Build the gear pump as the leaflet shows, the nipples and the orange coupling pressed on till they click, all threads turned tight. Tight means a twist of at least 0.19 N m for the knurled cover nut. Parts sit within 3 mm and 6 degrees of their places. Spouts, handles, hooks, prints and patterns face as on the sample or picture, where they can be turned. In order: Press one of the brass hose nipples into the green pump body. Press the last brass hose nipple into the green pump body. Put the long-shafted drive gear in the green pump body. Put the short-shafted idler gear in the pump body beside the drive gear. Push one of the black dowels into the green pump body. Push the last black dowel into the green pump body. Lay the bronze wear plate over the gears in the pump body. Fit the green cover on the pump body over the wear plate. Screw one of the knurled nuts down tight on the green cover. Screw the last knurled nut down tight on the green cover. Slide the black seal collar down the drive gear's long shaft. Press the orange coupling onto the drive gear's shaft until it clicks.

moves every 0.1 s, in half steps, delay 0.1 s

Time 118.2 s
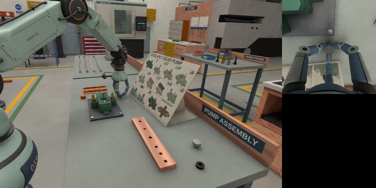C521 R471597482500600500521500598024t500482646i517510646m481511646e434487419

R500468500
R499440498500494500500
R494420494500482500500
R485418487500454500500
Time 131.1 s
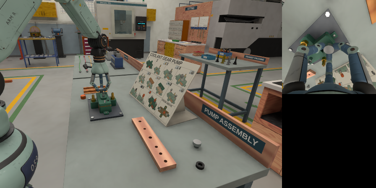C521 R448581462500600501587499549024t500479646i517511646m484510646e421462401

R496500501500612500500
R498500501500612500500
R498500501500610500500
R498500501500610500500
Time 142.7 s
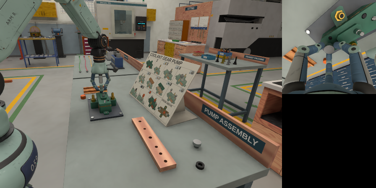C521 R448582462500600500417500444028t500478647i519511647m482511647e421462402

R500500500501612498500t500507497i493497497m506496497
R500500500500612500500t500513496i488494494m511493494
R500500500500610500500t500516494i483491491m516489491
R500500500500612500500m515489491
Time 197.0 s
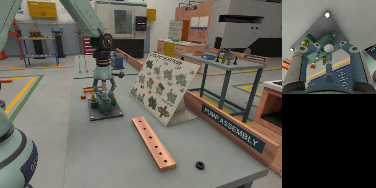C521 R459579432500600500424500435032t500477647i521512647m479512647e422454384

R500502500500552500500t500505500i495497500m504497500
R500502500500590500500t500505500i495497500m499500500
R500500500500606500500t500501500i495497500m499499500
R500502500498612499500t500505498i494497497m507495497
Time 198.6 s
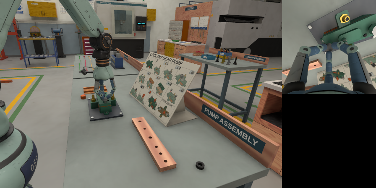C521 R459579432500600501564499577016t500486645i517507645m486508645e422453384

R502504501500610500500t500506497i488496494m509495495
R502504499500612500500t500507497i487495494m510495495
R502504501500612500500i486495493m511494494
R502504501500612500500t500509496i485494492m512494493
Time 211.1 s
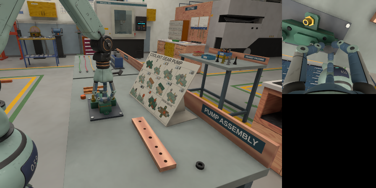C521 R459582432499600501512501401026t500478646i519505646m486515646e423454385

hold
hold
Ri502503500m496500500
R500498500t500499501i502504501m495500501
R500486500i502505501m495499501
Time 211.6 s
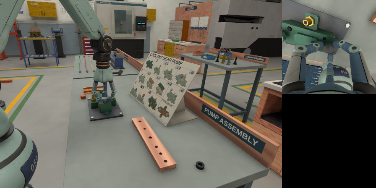C521 R459581432499600501512501401033t500474646i522509646m481515646e423454385

R501472498
R507448492t500499500m498499500
R520434483498500499500
R546454460498496499500i500501500m499500500
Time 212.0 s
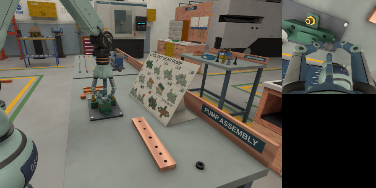C521 R460573430500600501511501401038t500473647i523513646m477514647e419451380

R569486439500494500500m499500500
R580502428500494500500
R581508426
R581508426498494499500
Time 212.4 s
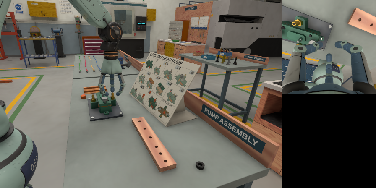C521 R474570417500600500515500401038t500473647i523513646m477514647e423451375

R581510426498494499500
R580510428501494498500
R580508428501494498500
R580508428498494499500
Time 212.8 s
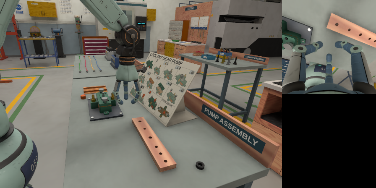C521 R490571403500600501519501402039t500473647i523513646m476514647e430454373

R580510428498494499500
R580510428501494498500
R580508428501494498500
R579508428498494499500
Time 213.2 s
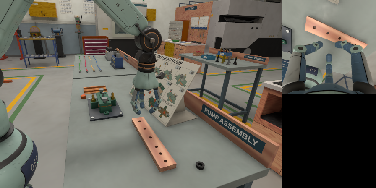C521 R507573387500600501523501403039t500473647i523513646m476514647e440459369

R580508428498494499500
R580510428499496498500
R579510428501496498500
R581508426501494498500
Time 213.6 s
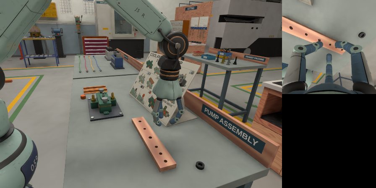C521 R527576369500600500527500404039t500473647i523513646m476514647e454470362

R580510428499494498500
R577524432498494499500
R571538438
R554560452501496498500
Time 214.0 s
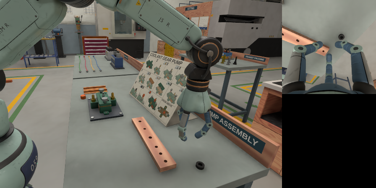C521 R544579354499600500532500405039t500473647i523513646m476514647e466484355

R534572471
R514560488
R505538497
R500520500
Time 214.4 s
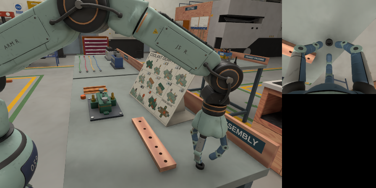C521 R550592348500600500533501406039t500473647i523513646m476514647e471493353

hold
hold
hold
hold
R498510499500498500500
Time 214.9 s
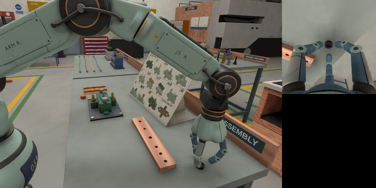C521 R550594348500600500533500406039t500473647i523513646m476514647e471494353

R496522499
R498528499
R501526498
R500516500
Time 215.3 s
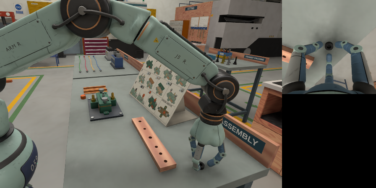C521 R550597348500600500534500406039t500473647i523513646m476514647e472495353

R500506500
R500502500
hold
Ri501501500
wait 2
Rt500505500i497498500m504497500
hold
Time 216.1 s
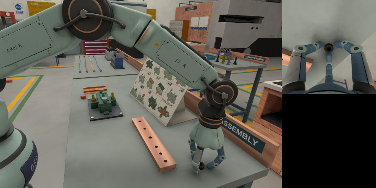C521 R549599348500600500534500406039t500473647i524514646m477514646e473496353

Rt500505500
Rt500505500i496498500m504498500
Rt500505500m504498500
Rt500505500i496498500m504498500
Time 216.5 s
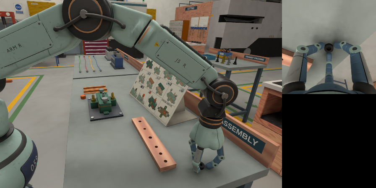C521 R550599348500600500534500406030t500478647i521512646m480511646e473496353

Rt500505500i496498500m504498500
Rt500505500m504498500
Rt500502499i498498499m503498499
Rt500506496i492495495m509495495
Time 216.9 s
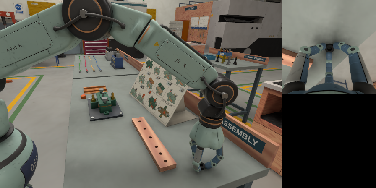C521 R549599348500600500534500406022t500483647i518511647m483510647e473496353

Rt500510494i486492492m514491492
Rt500512494i486492492m514491492
hold
Rt500511495
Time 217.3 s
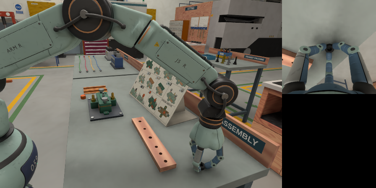C521 R550600348500600500534500406020t500483646i517510645m484509646e473496353

Rm514492493
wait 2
R500488500
R500470500
R500442500
R497418503
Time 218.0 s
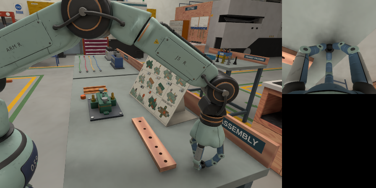C521 R550597348500600500534500406020t500483646i517510645m484509646e472494353

R485406514
R471406527
R452426546499498502500
R435452564
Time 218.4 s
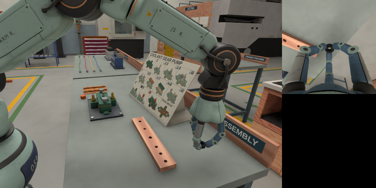C521 R547578351501600500534500406020t500483646i517510645m484509646e465483355

R425474575
R425490575
R423498575
R423498575
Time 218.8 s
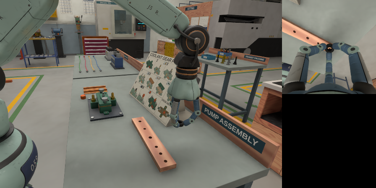C521 R529571368500600500535500406020t500483646i517510645m484509646e451467363

R423498575
R422498577
R422498577
R422498577
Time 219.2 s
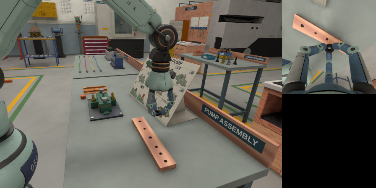C521 R512571385500600500535500406020t500483646i517510645m484509646e440459369

R423498575
R423496575500500500500
R422496578
R422498577
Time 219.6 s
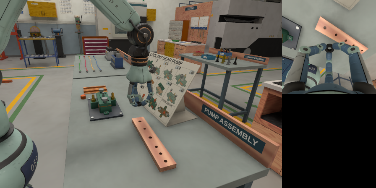C521 R497570400501600500535500406020t500483646i517510645m484509646e433455372

R422498577
R425496575
R422498577
R422498577
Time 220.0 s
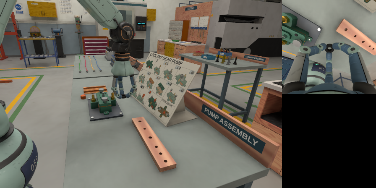C521 R481569416501600500535499406020t500483646i517510645m484509646e425452376

R422496577
R423498575
R428506570
R437514562
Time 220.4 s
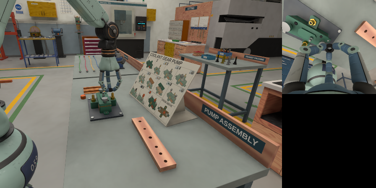C521 R464569433501600500535500406020t500483646i517510645m484509646e420452381

R461520538
R482524518
R496516505
hold
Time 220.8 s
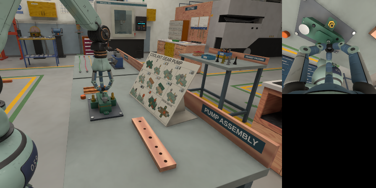C521 R454573442500600500535500406020t500483646i517510645m484509646e419454387

hold
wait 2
R500502500i488493494m514492492
R499504502
R499506504
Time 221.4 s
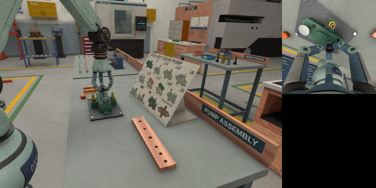C521 R454574443500600500535500406020t500483646i517510645m485509646e419454387

R501506504
R501508502
R500510500
R500510500
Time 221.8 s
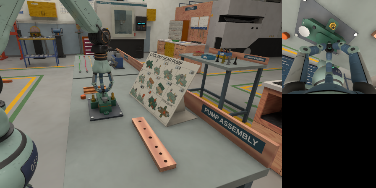C521 R454575443500600500535500406020t500483646i517510645m485509646e420455388

R500512500
R500510500
R500498500
R500498500
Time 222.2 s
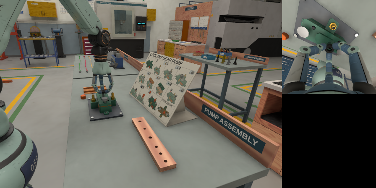C521 R454576443500600500535500406020t500483646i517509645m485509645e420455388

hold
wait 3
Rt500514493i483491491m517490490
R500504500t500522488i474485483m526485482
R500508500t500525485i470483479m530482478
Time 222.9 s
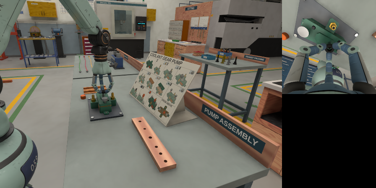C521 R454576443500600500535500406019t500484646i517509645m485509645e420455389

R500512500t500525485m530482477
R500516500i470483479
R500518500
R500520500
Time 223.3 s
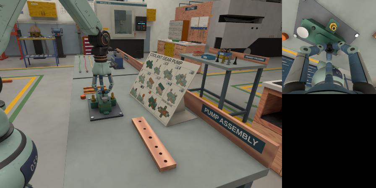C521 R454577443500600501535501406018t500484645i516509645m485509645e421455389

R500520500
R500520500
R500522500
R500522500
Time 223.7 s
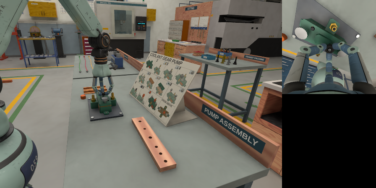C521 R454580443500600501535500406018t500484645i516509645m485509645e422456390

R500520500
R501520498
R500520500
R500520500
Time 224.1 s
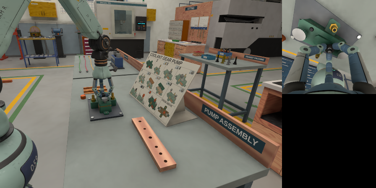C521 R454582443500600500535500406018t500484645i516509645m485509645e422457391

hold
hold
R500508500t500513494i483490491m516490491
R500500500t500501500i499500500m501500500
R500498500t500498500i502501500m498501500
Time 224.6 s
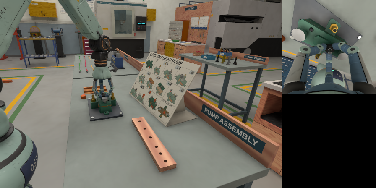C521 R454582443500600501535500406019t500484645i516510645m485509645e422457391

R501494498t500496500i503502500m497502500
R502484499t500497499
R503478497
R501484498t500498500
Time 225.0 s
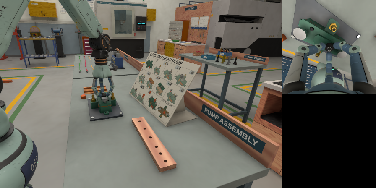C521 R455579443500600500535500406026t500480645i519512646m482511645e421456390

R500494500t500497501m498501501
Rt500497501i501500501m498501501
R500500500t500497501m498501501
hold
Ri501500500m499500500
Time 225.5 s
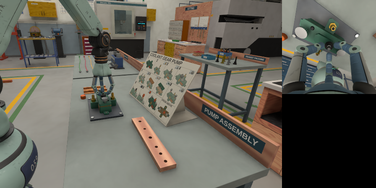C521 R455578443500600500535500406032t500476646i521512646m479512646e421455389

hold
Rm499500500
Rt500505500i496498500m504498500
Ri492495500m504498500
R501500498t500505500i496498500
Rt500505500i496498500m504498500
Rt500505500i497498500m504498500
